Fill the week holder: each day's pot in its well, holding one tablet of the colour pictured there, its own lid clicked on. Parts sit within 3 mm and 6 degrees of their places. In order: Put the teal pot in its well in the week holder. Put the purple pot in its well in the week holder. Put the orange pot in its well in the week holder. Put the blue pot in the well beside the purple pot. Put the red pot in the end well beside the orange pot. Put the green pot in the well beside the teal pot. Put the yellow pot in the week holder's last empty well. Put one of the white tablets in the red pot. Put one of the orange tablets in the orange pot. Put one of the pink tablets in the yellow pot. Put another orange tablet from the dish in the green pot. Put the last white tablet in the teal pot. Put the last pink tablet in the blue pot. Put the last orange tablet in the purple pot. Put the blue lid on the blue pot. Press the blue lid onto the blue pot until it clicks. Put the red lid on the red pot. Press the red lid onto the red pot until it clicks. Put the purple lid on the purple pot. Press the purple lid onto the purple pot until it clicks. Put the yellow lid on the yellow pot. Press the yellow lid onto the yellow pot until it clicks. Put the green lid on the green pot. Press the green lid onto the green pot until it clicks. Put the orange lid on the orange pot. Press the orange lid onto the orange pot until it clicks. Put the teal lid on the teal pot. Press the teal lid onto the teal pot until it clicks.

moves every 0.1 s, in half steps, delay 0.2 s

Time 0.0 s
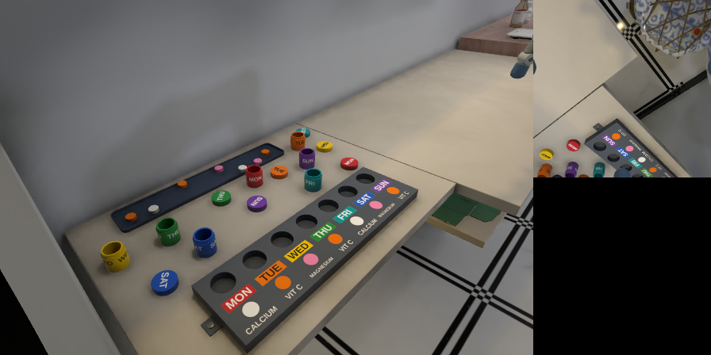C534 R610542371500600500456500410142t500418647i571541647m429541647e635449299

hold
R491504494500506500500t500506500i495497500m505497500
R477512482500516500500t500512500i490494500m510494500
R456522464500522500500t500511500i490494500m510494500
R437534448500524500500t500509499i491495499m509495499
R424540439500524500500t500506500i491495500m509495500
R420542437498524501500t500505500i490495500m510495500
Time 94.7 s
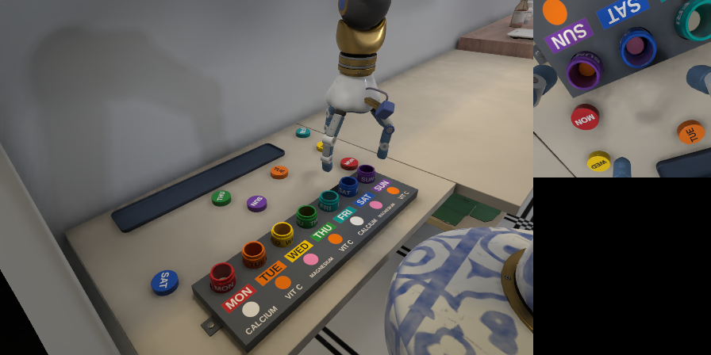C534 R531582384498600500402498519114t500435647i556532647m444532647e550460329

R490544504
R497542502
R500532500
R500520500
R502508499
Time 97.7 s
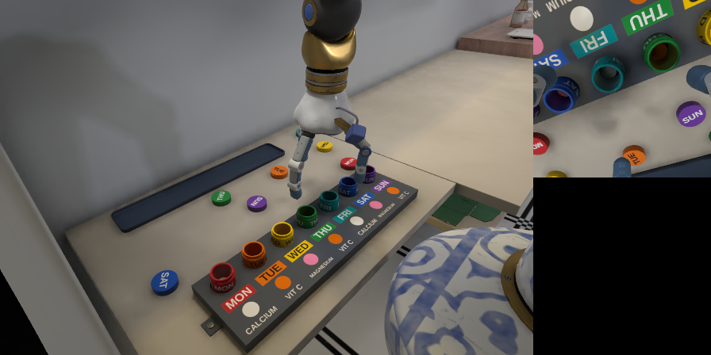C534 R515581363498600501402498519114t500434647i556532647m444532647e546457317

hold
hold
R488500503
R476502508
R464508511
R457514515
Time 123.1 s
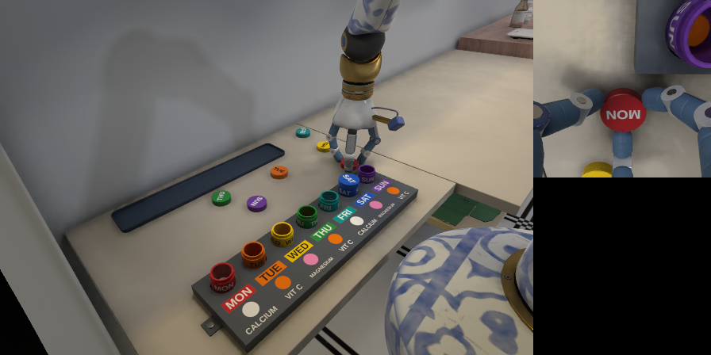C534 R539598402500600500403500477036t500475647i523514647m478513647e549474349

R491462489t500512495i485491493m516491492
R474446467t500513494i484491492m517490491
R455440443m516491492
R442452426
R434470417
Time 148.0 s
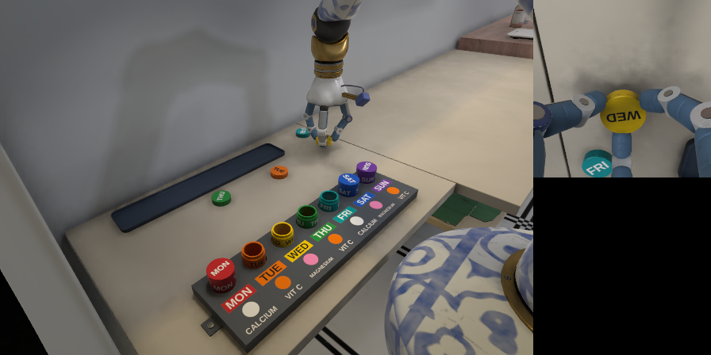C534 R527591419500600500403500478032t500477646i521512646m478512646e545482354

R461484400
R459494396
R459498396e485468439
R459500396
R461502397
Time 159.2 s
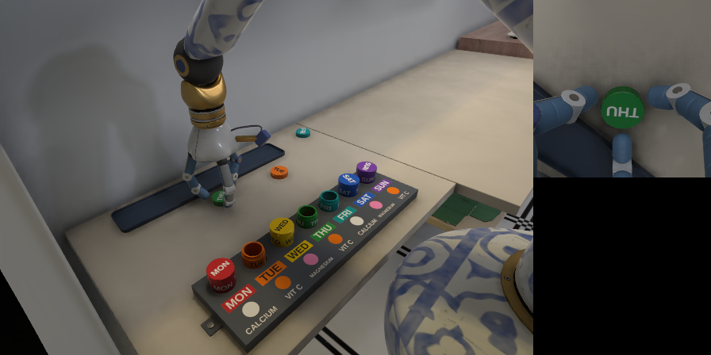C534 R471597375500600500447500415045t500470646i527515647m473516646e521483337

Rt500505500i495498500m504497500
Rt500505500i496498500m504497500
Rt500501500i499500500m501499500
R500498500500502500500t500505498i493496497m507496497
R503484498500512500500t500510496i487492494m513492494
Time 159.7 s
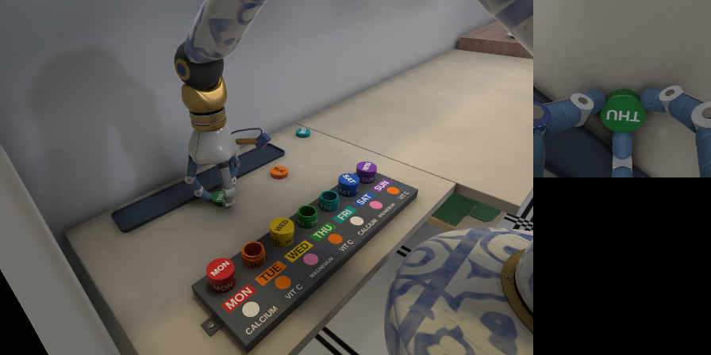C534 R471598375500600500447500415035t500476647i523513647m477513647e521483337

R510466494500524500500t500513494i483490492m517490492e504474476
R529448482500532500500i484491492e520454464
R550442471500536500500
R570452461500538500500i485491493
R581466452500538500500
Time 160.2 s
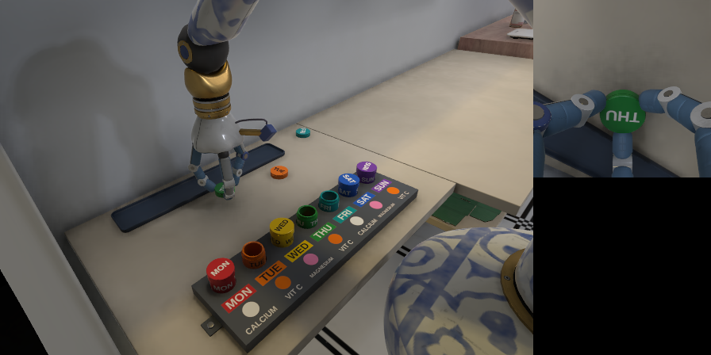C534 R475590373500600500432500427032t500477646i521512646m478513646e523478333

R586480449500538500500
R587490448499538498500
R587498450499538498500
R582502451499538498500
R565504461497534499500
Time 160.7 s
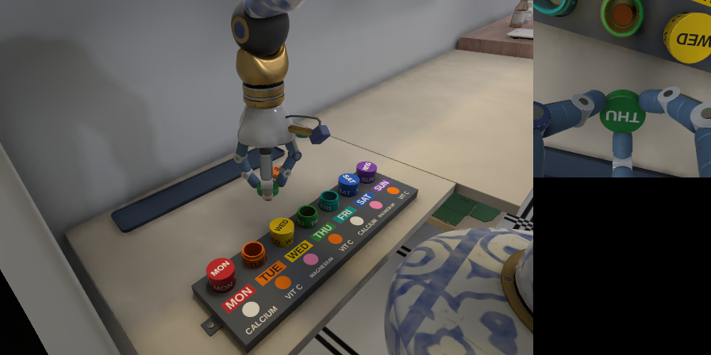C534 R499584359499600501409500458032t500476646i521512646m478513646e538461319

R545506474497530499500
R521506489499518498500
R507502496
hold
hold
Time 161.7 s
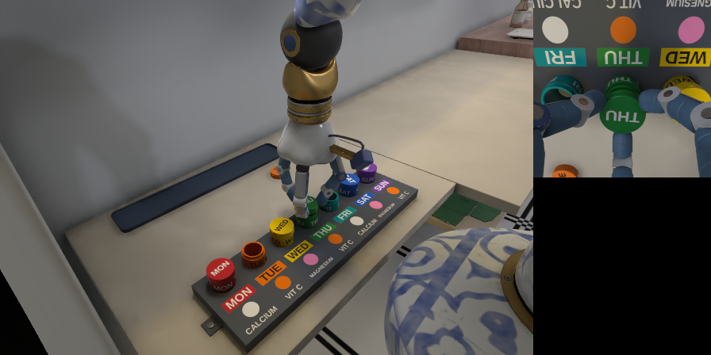C534 R510587352500600500403500478032t500476646i521512646m478513646e543458316

R500508500t500509496i489493495m512492494
R500504500t500503499i496498499m504497499
R500502500t500499500i501500500m500501500
Rt500499500i501501500m499501500
Rt500498500i501501500m499501500
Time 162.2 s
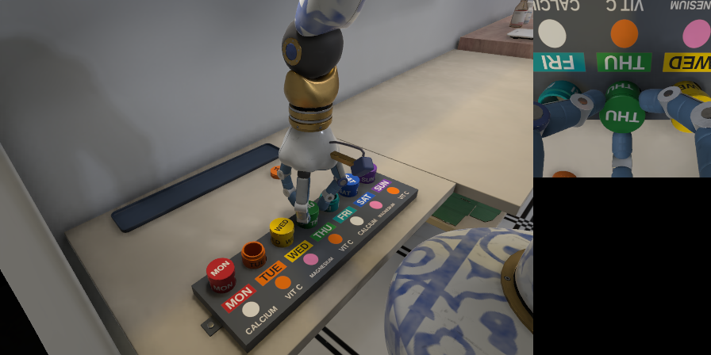C534 R510589352500600500403500478034t500475646i522512646m478513647e541459318

Rt500498500i502501500m498501500
Rt500494500i504503500m495503500
Ri504503500m496502500
hold
Ri502501500
R500492500
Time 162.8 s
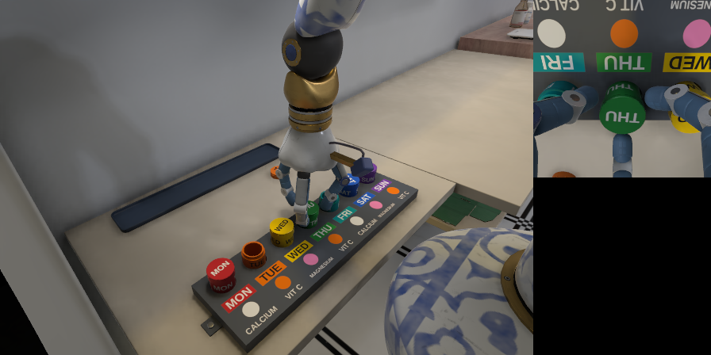C534 R510589352500600500403500478047t500469646i527516646m473516647e541459318

R499484498t500502500i498498500m502498500
R501480497t500508500i493495500m507496500
R500482500t500511500i490494500m510494500
R501488502t500511500i490494500m511494500
R500492500t500512500i489494500m511494500
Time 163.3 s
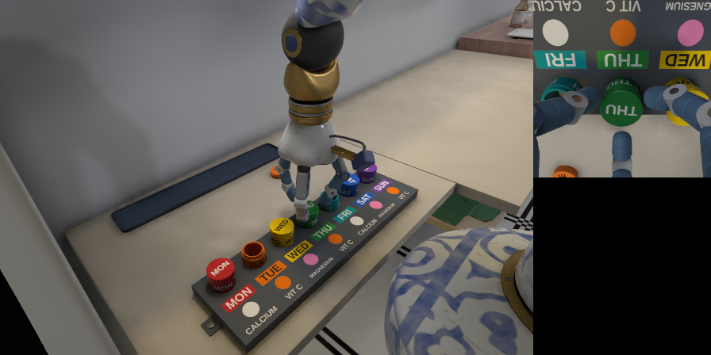C534 R510586352500600500403500478034t500475646i522512647m478513647e543457316

Rt500502500i497499499m503498499
Rt500505498i493496497m507496497
R501502502t500504500i496498500m504498500
R501504502t500502499i498499499m503498499
R500504500t500504499i495497498m505497498
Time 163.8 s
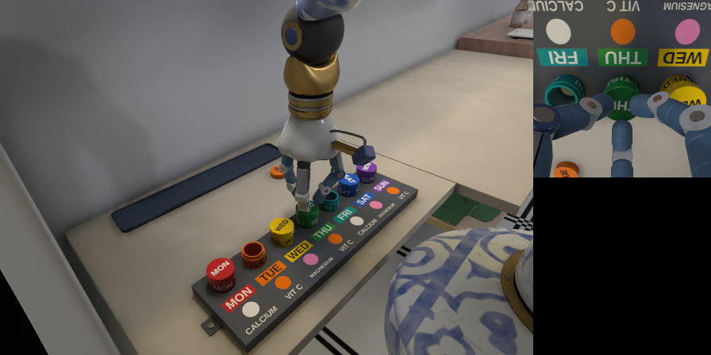C534 R510585352500600500403500478013t500485646i512507645m488507645e544457315

R500506500t500502501i498499501m502499501
R500510500
R500516500t500502501i499499502m501499502
R499518498t500504500i497498500m504498500
R500526500t500505500i496498500
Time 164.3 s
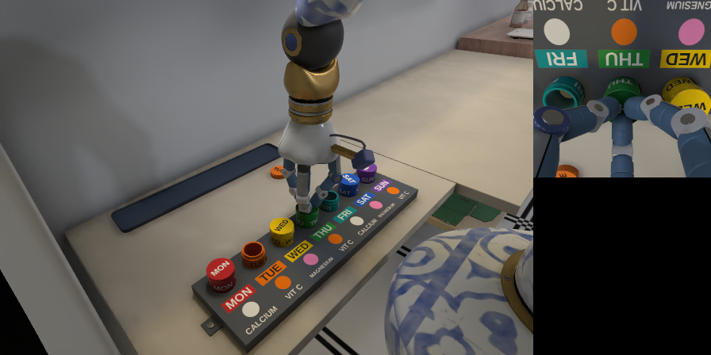C534 R510586352500600500403500478005t500489646i509505646m491505646e543458316

R500528500t500505500i496498500m504497500
Rt500504500m503497500
R499520498t500501499i498499499m502498499
R499514498t500505497i494496496m506495496
R499506498t500509496i490494494m510493494
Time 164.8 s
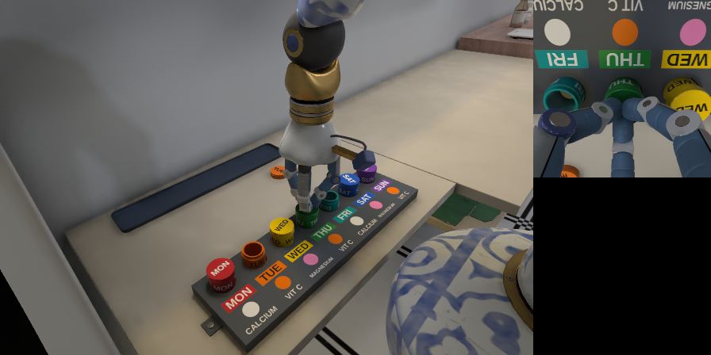C534 R511586352500600501402500478000t500492647i507504647m494504647e543458316

R499498498t500509496i489494494m511493494
R499494498t500501498i496498497m503498497
R500492500t500486500i510506500m489506500
R500496500t500481500i520512500m480512500
R500502500t500479501i520512501m480512501
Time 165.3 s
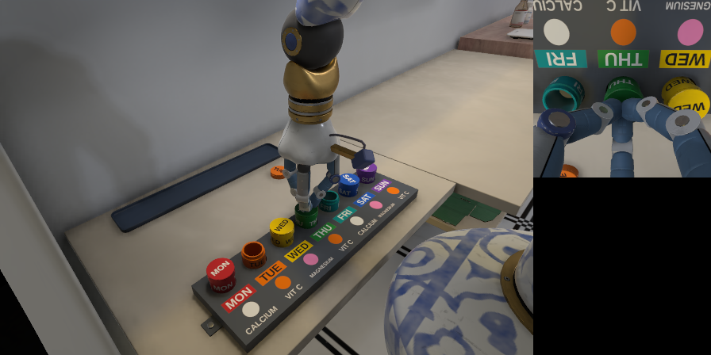C534 R510586352500600500403500478000t500492646i507503646m494504646e543458316

R500508500
R500510500
R500512500
R500514500t500503500i498499500m502498500
R500512500t500505500i496498500m504497500
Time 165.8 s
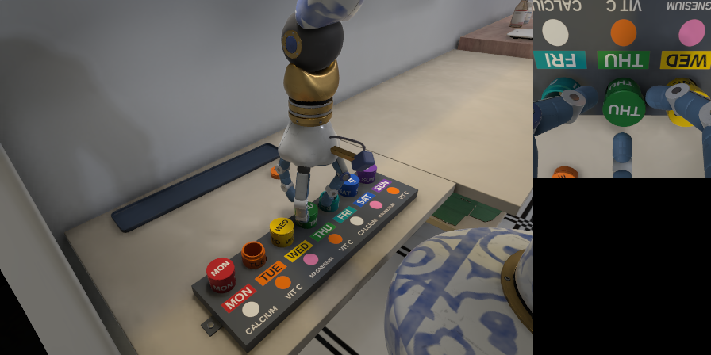C534 R510587352500600500403500478046t500469647i527516646m473516646e543458316

R500508500t500505500
Rt500501500i499499500m501499500
Rt500504498i495497498m506497498
Rt500506498i492495497m508496497
Rt500508497i490494496m510494496
R500498500t500508497i490494496m510494496
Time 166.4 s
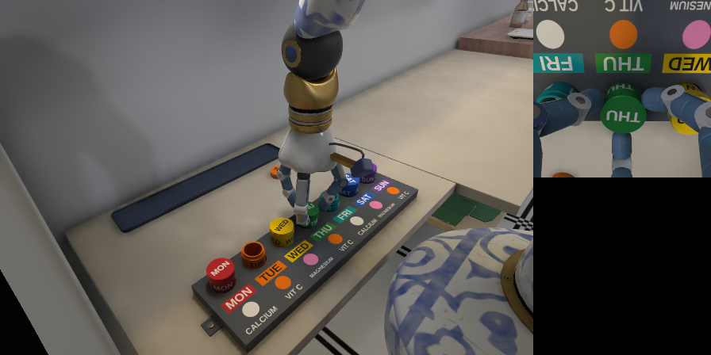C534 R510589352500600500403500478036t500475646i523513646m478513646e541459318

R500492500
R500486500t500507498
hold
Ri491495497
R500500500
hold
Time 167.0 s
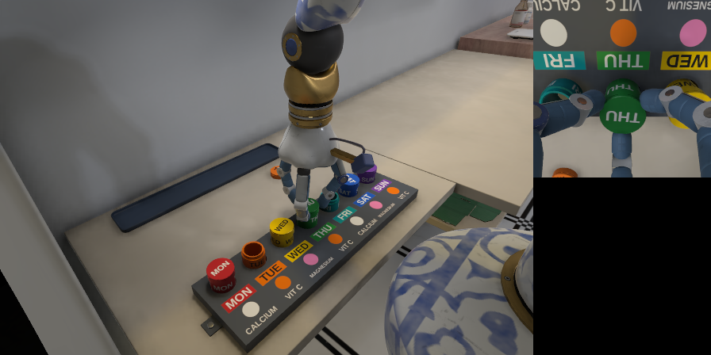C534 R510587352500600500403500478033t500476646i522512646m478512646e542458317

hold
hold
hold
R500506500
R500512500t500506498i493496497m507496497
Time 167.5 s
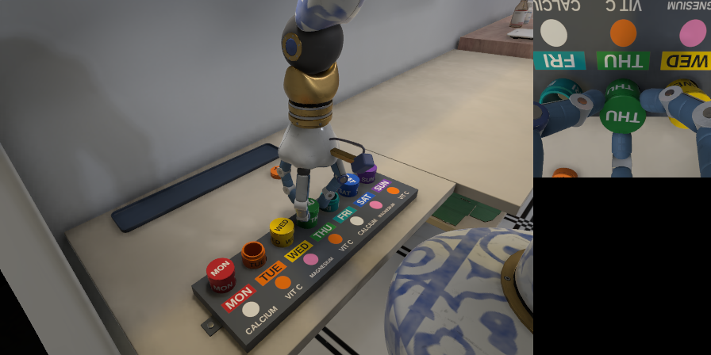C534 R510587352500600500403500478033t500476646i522512646m478512646e542458317

R500512500t500502499i498499499m502499499
R500506500t500499500i501500500m499500500
Rt500498500i501501500m499501500
R501502502t500498500i502501500m499501500
Rt500498500i502501500m498501500
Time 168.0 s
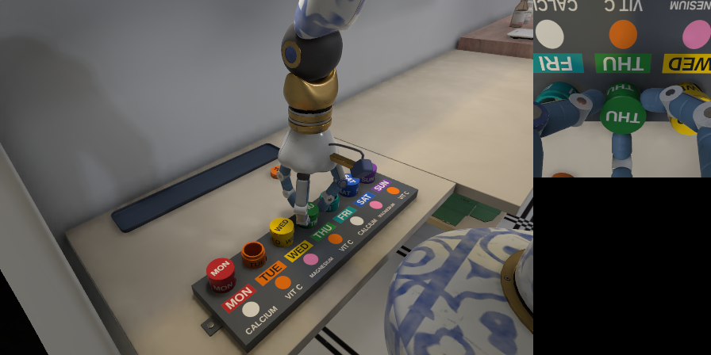C534 R510589352500600500403500478036t500474646i523513646m477513646e541459318

R500500500t500496500i503502500m497502500
Rt500496500
R500496500i502502500m497502500
R500480500t500498500
R500462504e517486478
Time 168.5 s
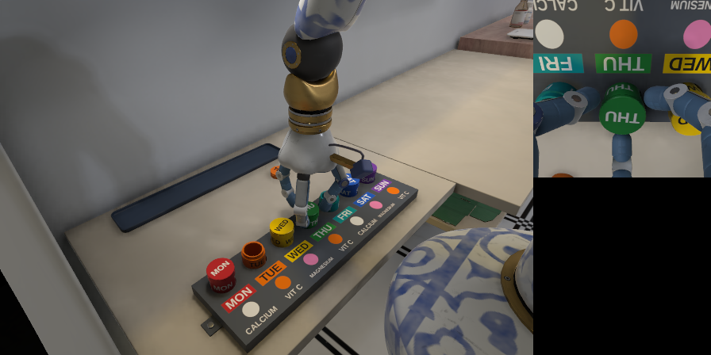C534 R510590352500600500403500478043t500470646i526515646m474515646e541459318

R495460527i501500500
R488470552m500500501
R481482583
R478492601
R476500612
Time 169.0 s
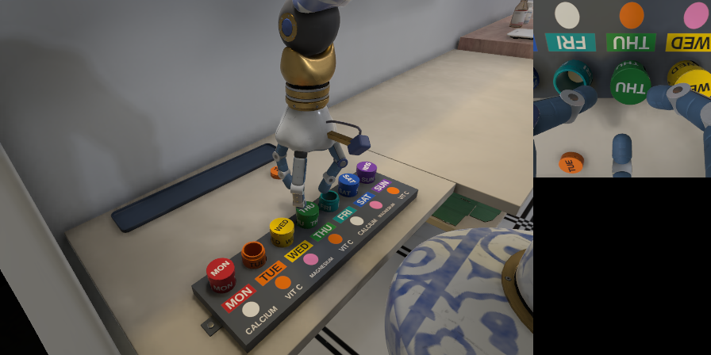C534 R509582358500600500403500478047t500468646i527516646m472516646e543458317

R476508612
R476522605
R478538594
R484544569
R491540541
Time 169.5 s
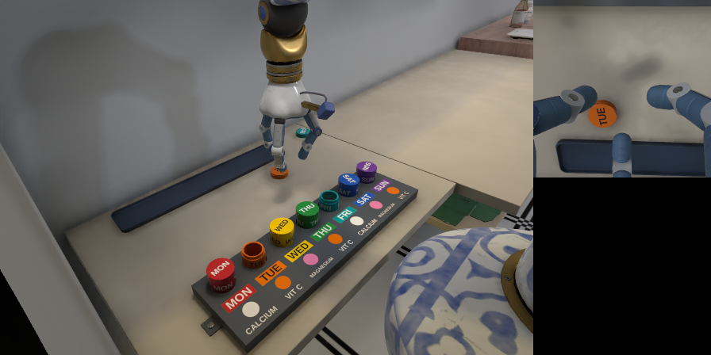C534 R502584388500600499403500478047t500468646i528516646m473516647e534472336

R496524519503500501500
hold
hold
hold
hold
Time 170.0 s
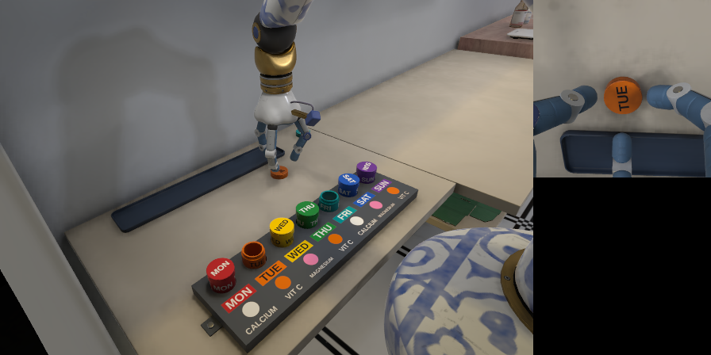C534 R500591396500600500403500478047t500468646i528516646m473516647e532477341

R500510500
R498522501
R498530501
R500528500t500502501i498499501m503498500
R500520500t500504501i496498501m505497500
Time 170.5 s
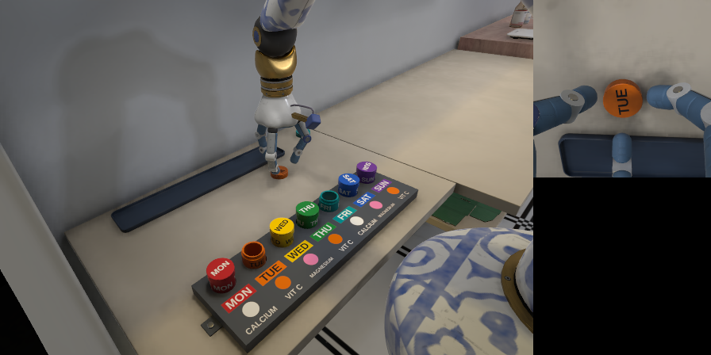C534 R500593396500600500403500478047t500468646i528516646m473516647e531478342

R500512500t500504500i496498500
Rt500506500i495497500m505497500
Rt500506500i495497500m505497500
Rt500505500i495498500m505497500
R500502500t500503499i496498498m505497498
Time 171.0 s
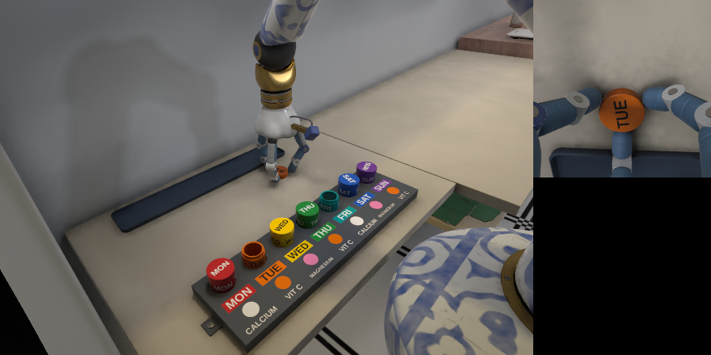C534 R500598396500600500403500478036t500474647i523513647m478513647e530481344

R500500500t500508496i489494495m511494494
R501484497t500512494i484490492m517490491
R499464491t500513494i483490492
R494446471
R490438450e507454446
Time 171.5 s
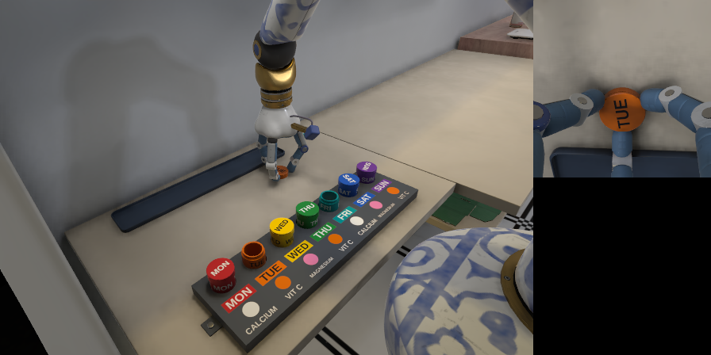C534 R500597396500600500403500478033t500475646i522513647m480512646e530480343

R485444427
R483458412
R481474406
R479488402
R478496401
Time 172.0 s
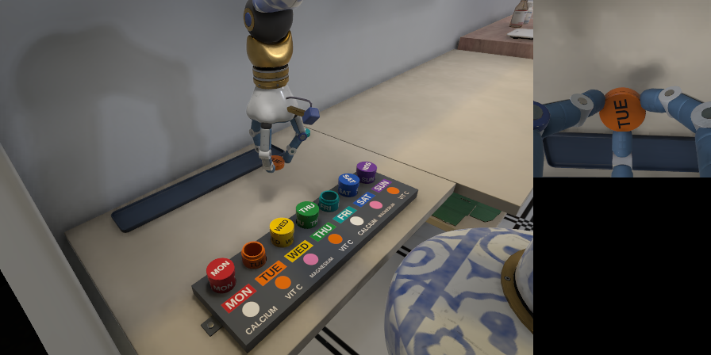C534 R497583379500600501403500478032t500476646i522513647m480512646e534466326

R480500400
R480504400
R481506401
R480508404
R481510410
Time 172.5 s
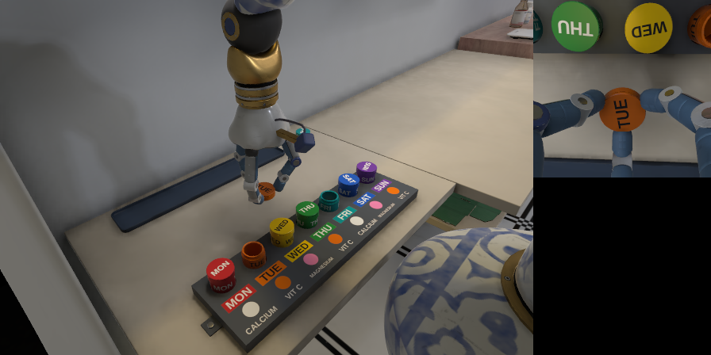C534 R492582355500600501403500478032t500476646i522513647m480512646e535461316

R486510429
R491508451
R495504477
R497502492
R499500498498500501500
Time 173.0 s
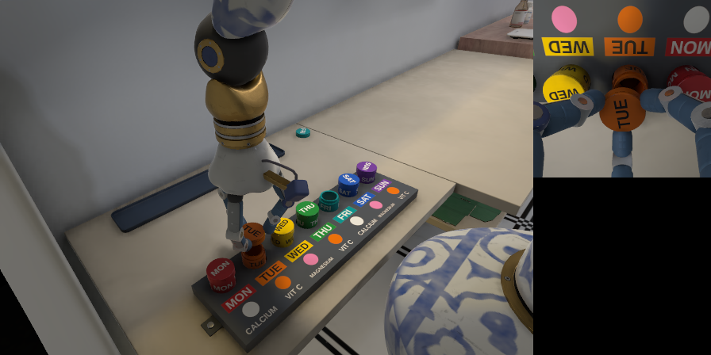C534 R488584334500600501403500478032t500476646i522513647m480512646e534460307

hold
hold
R502508499
R502516496
R502516496
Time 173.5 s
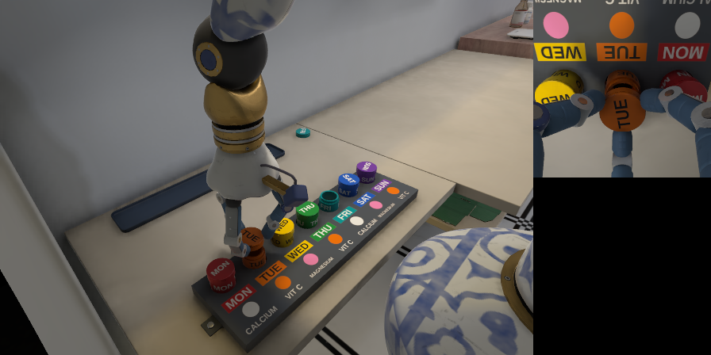C534 R488585333500600500403500478032t500476646i522513647m480512646e534460307

R502512499
R500510500
R500508500t500509496i487492494m512493495
Rt500503499i496497499m504498499
R500502500t500499500i501500500m499500500
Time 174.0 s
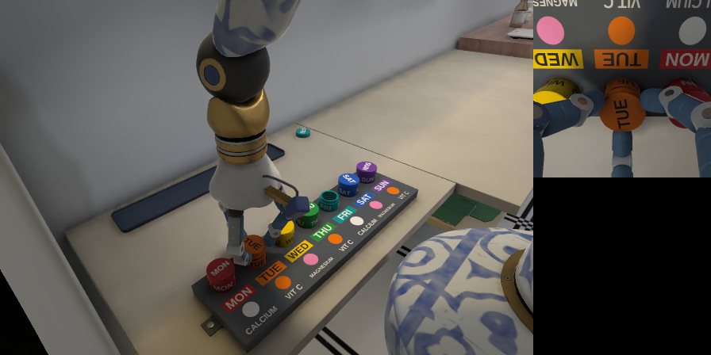C534 R488588332500600500403500478032t500476646i522513647m480512646e532461308

Rt500499500i501501500m499501500
Rt500498500i501501500m499501500
Rt500498500i502501500m498501500
Rt500495500i505503500m494503500
hold
Ri503502500
R500498500
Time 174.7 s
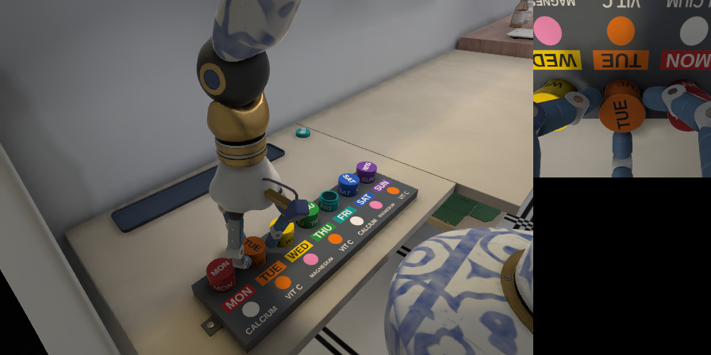C534 R488589332500600500403500478043t500470646i526515647m475514647e531461308

R502492499
R503484498t500502500i497498500m503498500
R502480499t500508500i492496500m508495500
R502482499t500512500i489494500m511494500
R500488500t500512500i489494500m511494500
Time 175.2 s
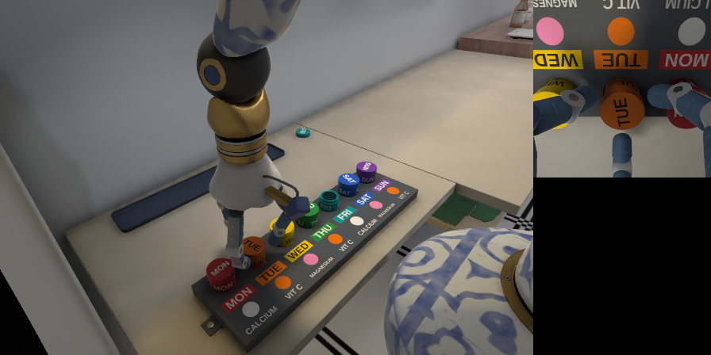C534 R488587332500600500403500478045t500470646i527515647m474515647e533460307

R500492500t500512500i489493499m511494499
Rt500502499i496497498m504498498
Rt500505498i492495496m508495496
R500502500t500503500i497498500m502498500
R500504500t500503500i497499500m502499500
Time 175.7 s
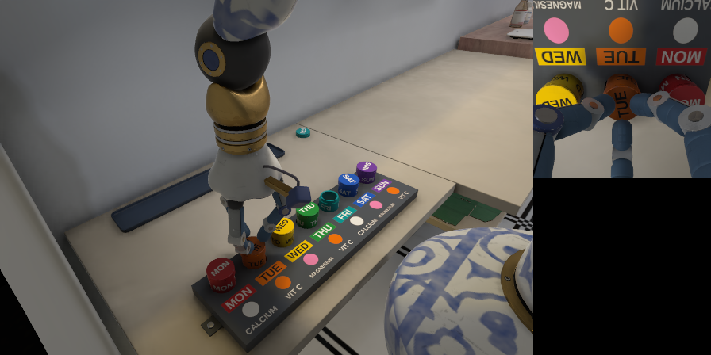C534 R488584332500600500403500478014t500484646i513507646m487507646e535459307

R500504500t500499501i502501502m498501502
R500506500t500503501i498499501m502499501
R500510500
R500514500t500505500i496498500m504498500
R500520500t500505500i496498500m504498500
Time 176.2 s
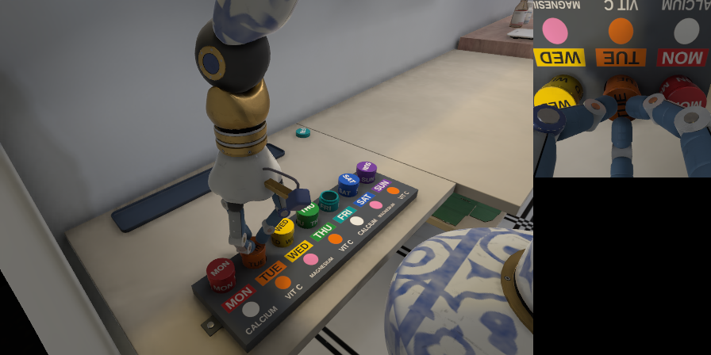C534 R488586332500600500403500478008t500488647i510506647m490506646e533460307

R497526499t500505500i496497500m504498500
R497528499m504498500
Rt500502499i499499499m501499499
R496522500t500506497i495496497m506496497
R496514500t500510495i490494494m510494494
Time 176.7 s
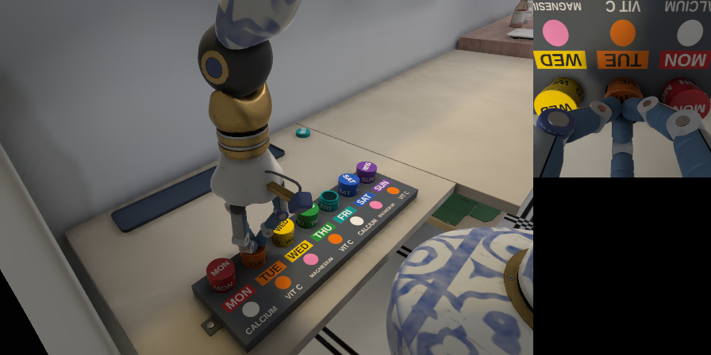C534 R489586332500600500402500478001t500491647i507504647m493504647e533460307

R496506500t500511495i489493493m511493493
R497498499i490494494m510494494
R497494499t500501498i497499497m503499497
R499492498t500487500i511507500m489507500
R500496500t500481500i520512501m480512501
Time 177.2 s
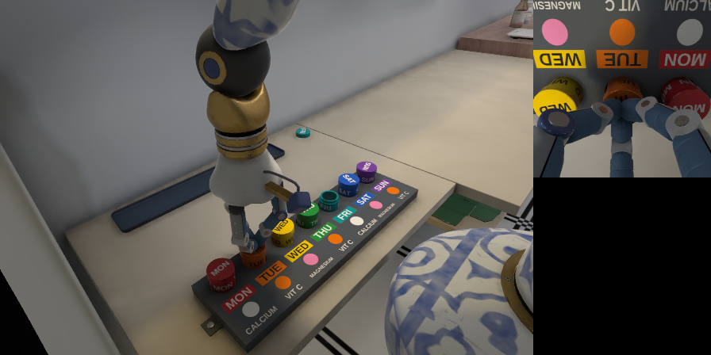C534 R488586332500600500403500478000t500492646i506503646m494503646e534460307

R500502500t500479501i520512502m480512502
R500508500
R500510500
R500512500
R500512500t500503500i497498500m503498500
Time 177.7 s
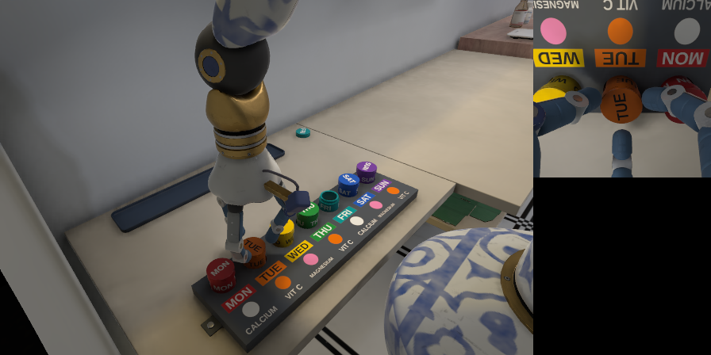C534 R488587332500600500403500478044t500470647i526515647m474515647e533460307

R500512500t500505500i495497500m505497500
R500508500t500505500
Rt500504499i495497498m505497498
Rt500501500i499499500m501499500
Ri499500500
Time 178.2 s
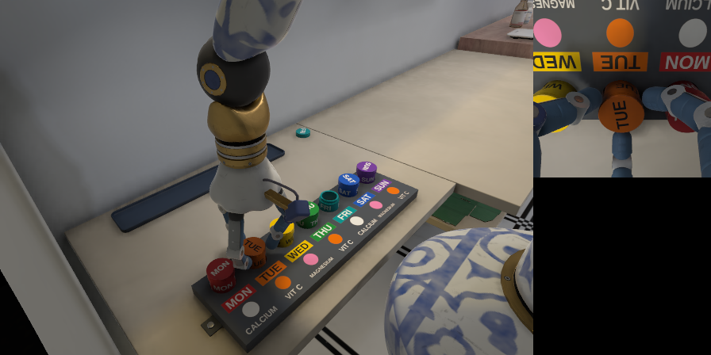C534 R488589332500600500403500478038t500473647i523513647m477513647e531461308

Rt500504499i495498499m505497499
Rt500507497i491495496m510495496
Rt500509497i489493495m512493495
hold
R500494500e501498490
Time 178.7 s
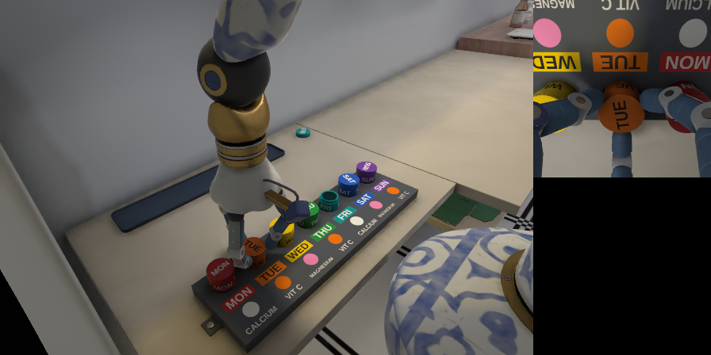C534 R488589332500600500403500478034t500474646i521513647m478512647e531461308

R500488500e505494490
R500488500
hold
hold
hold
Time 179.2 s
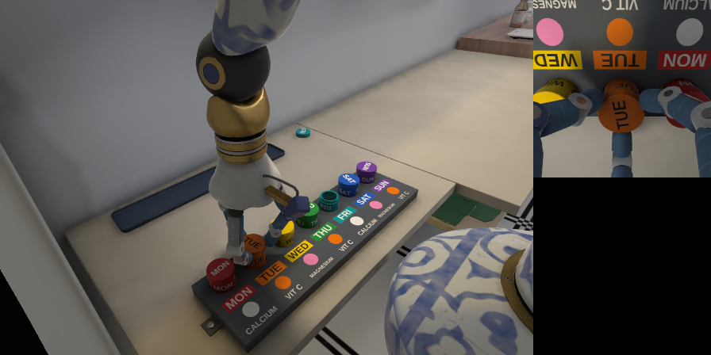C534 R488587332500600500403500478033t500475646i521512646m479512646e532460307

R502508499
R502514499t500507498i492495497m507496497
R500512500t500502499i497498499m503498499
R500506500t500499500i501500500m499500500
R500502500t500499500i501501500m499501500
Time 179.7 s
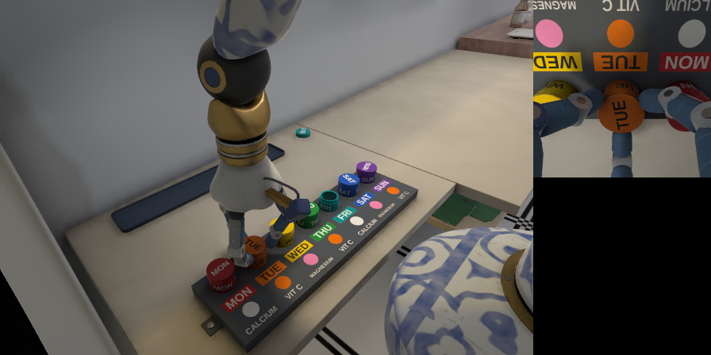C534 R488589332500600500403500478033t500474646i521512646m479512646e531461307

Rt500498500i502501500m498501500
Rt500498500i502501500m498501500
Rt500495500i504503500m495503500
Rt500496500
Ri503502500
R500496500
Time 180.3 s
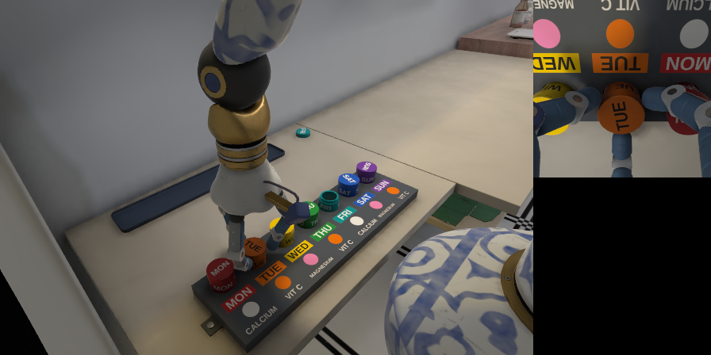C534 R488590332500600500403500478041t500471647i525514646m476514647e531462307

R500480500
R502464503
R508458524
R513462551500504500500
R521474579500506500500
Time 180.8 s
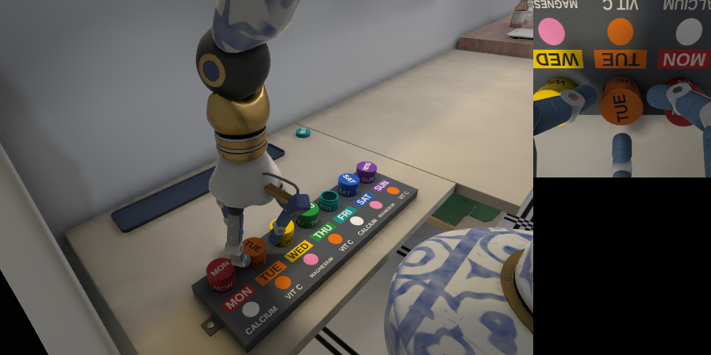C534 R488586332500600500403500478047t500468647i527516647m473516647e533460306

R527482596500508500500
R527490603500512500500
R528496605502516499500
R531500606502518499500
R531502606502518499500
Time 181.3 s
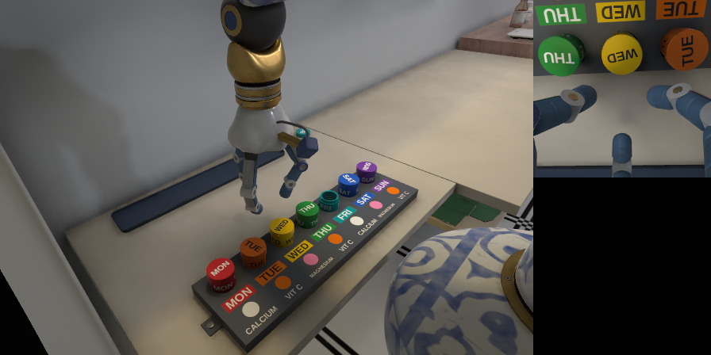C534 R494579355499600500401499486048t500468647i527516647m473516647e537460316

R528504605500520500500
R528504605500522500500
R529506607502522499500e485534552
R528508605503522501500e485538552
R527510603503524501500
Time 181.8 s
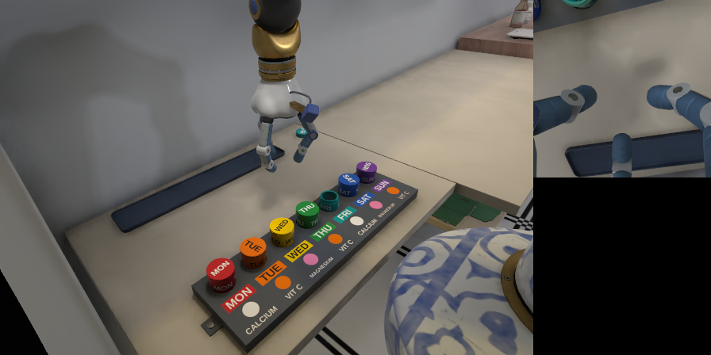C534 R502580384500600499400500504048t500468647i527516647m473516647e534468331

R530510604503524501500
R529512602503520501500
R527514603500518500500
R527518603500518500500
R527520603503516501500
